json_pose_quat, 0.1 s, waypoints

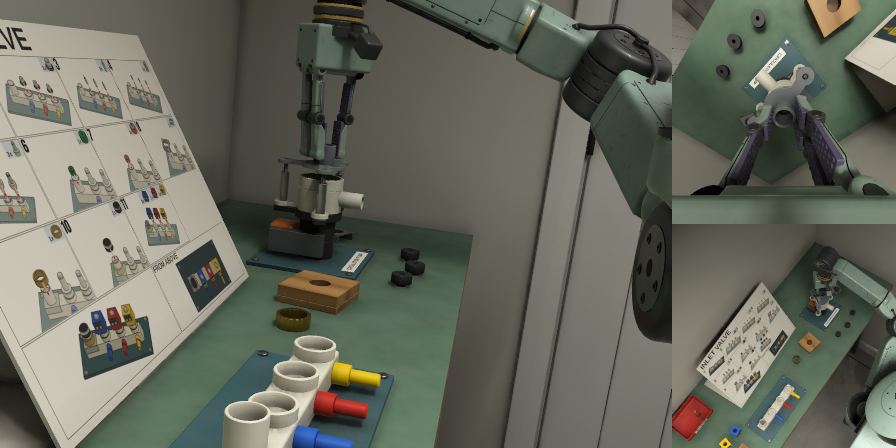R 622 -336 155, 0 0 -100, 70 71 0, 26. Base. Camera 410 593 261, 19 -96 -21, -97 -22 10
{"arm": {"position": [0.622, -0.336, 0.155], "rotation": [0.000, -0.378, -0.926, 0.001], "gripper": 0.026}, "base": [0.000, 0.000, 0.000]}

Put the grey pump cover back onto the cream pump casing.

{"arm": {"position": [0.622, -0.336, 0.147], "rotation": [0.000, -0.379, -0.925, 0.001], "gripper": 0.020}}
